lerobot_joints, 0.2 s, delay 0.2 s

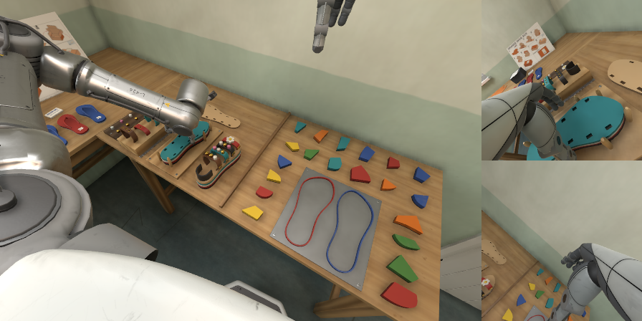R joints 111 35 -60 90 -102 101 -104, 546 69 437, 0 0 -100, 100 0 0, 104, tips 9 -10 133, 25 112 135, 7 113 135, -11 113 131. L joints 71 79 -99 126 55 -92 152, 528 447 48, -1 1 -100, -15 -99 -1, 87, tips 10 1 134, 26 -102 135, 7 -102 136, -11 -43 71. Torso joints 698. Base. Head 24 52. Camera 125 33 578, 56 25 -79, 41 -91 0
{"right_j1.pos": 111.0, "right_j2.pos": 34.9, "right_j3.pos": -59.7, "right_j4.pos": 89.9, "right_j5.pos": -102.1, "right_j6.pos": 101.4, "right_j7.pos": -103.7, "right_grip.pos": 100, "right_thumb_x.pos": 8.8, "right_thumb_y.pos": -10.0, "right_thumb_z.pos": 133.1, "right_index_x.pos": 24.9, "right_index_y.pos": 112.2, "right_index_z.pos": 134.9, "right_middle_x.pos": 6.5, "right_middle_y.pos": 112.7, "right_middle_z.pos": 135.3, "right_ring_x.pos": -11.4, "right_ring_y.pos": 113.1, "right_ring_z.pos": 131.3, "left_j1.pos": 70.6, "left_j2.pos": 78.6, "left_j3.pos": -98.6, "left_j4.pos": 125.7, "left_j5.pos": 55.0, "left_j6.pos": -92.1, "left_j7.pos": 151.7, "left_grip.pos": 84, "left_thumb_x.pos": 10.1, "left_thumb_y.pos": 1.0, "left_thumb_z.pos": 134.2, "left_index_x.pos": 26.1, "left_index_y.pos": -102.1, "left_index_z.pos": 135.5, "left_middle_x.pos": 6.7, "left_middle_y.pos": -102.4, "left_middle_z.pos": 135.6, "left_ring_x.pos": -10.9, "left_ring_y.pos": -43.4, "left_ring_z.pos": 71.1, "t1.pos": 697.9, "forward.pos": 0.0, "left.pos": 0.0, "turn_left.pos": 0.0, "pan.pos": 24.2, "tilt.pos": 51.7}

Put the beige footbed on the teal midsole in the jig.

{"right_j1.pos": 111.1, "right_j2.pos": 34.8, "right_j3.pos": -59.7, "right_j4.pos": 89.7, "right_j5.pos": -102.0, "right_j6.pos": 101.4, "right_j7.pos": -103.8, "right_grip.pos": 100, "right_thumb_x.pos": 8.8, "right_thumb_y.pos": -9.9, "right_thumb_z.pos": 133.1, "right_index_x.pos": 24.9, "right_index_y.pos": 112.2, "right_index_z.pos": 134.9, "right_middle_x.pos": 6.5, "right_middle_y.pos": 112.7, "right_middle_z.pos": 135.4, "right_ring_x.pos": -11.4, "right_ring_y.pos": 113.0, "right_ring_z.pos": 131.4, "left_j1.pos": 74.9, "left_j2.pos": 80.8, "left_j3.pos": -99.6, "left_j4.pos": 126.2, "left_j5.pos": 52.1, "left_j6.pos": -88.1, "left_j7.pos": 140.0, "left_grip.pos": 84, "left_thumb_x.pos": 9.5, "left_thumb_y.pos": 1.7, "left_thumb_z.pos": 134.1, "left_index_x.pos": 26.1, "left_index_y.pos": -102.4, "left_index_z.pos": 135.4, "left_middle_x.pos": 6.6, "left_middle_y.pos": -102.6, "left_middle_z.pos": 135.6, "left_ring_x.pos": -10.9, "left_ring_y.pos": -43.3, "left_ring_z.pos": 71.1, "t1.pos": 696.6, "forward.pos": 0.0, "left.pos": 0.1, "turn_left.pos": 0.0, "pan.pos": 24.2, "tilt.pos": 51.7}
